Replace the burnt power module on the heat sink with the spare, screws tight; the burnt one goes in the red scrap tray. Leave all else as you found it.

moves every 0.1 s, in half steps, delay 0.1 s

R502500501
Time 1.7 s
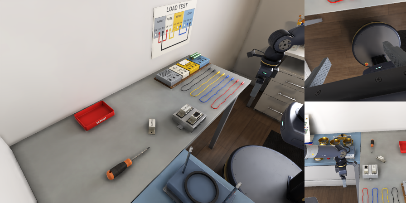C541 R628619415501600500556499583110e701518403

B501501500
B505506499
B511514496
B518524493
R496502498 B523533490
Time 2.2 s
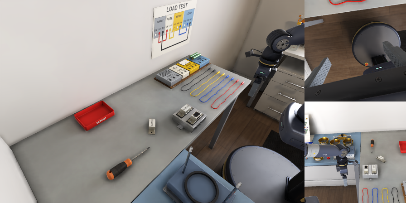C541 R622619414500600500557500582110e693518402

B527540489
B531545487
B535549486
B537552485
B539555484
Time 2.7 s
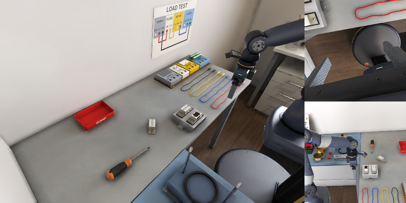C541 R595620408501600500561499579110e665518393

B540555484
B540555484
B539554484
B537552485
R502498501 B534548486
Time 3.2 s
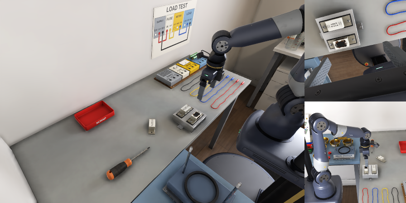C541 R561620404501600500566499575110e631518385

B531543488
B528539489
B523532491
B517525493
B512517495
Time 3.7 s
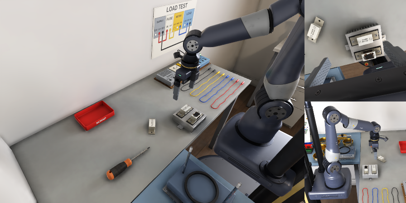C541 R539620403501600500568499573110e608518380

B507509497
hold
hold
hold
hold
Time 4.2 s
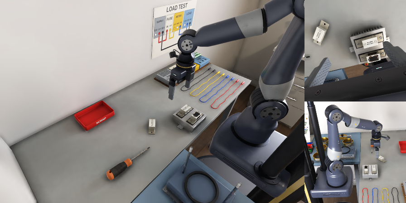C541 R537619403501600500569499573110e605518380

hold
hold
R491502486500508500500
R477504470502518501500
R460506452503530504500
R446508438503538504460
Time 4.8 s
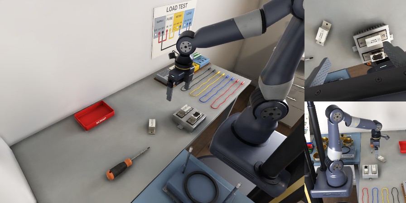C541 R533620398500600501575499566110e602519379

R440510428503544504460
R438512425503546504460
R438512425504546502460
R438512425504548502461
R436512424504548502500
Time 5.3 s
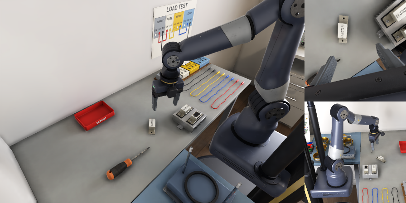C541 R516623378500600506596499529075e587523375

R437510422504548502500
R438510425504548502500
R440510426504546502500
R440512424504548500500
R440512424504548500500
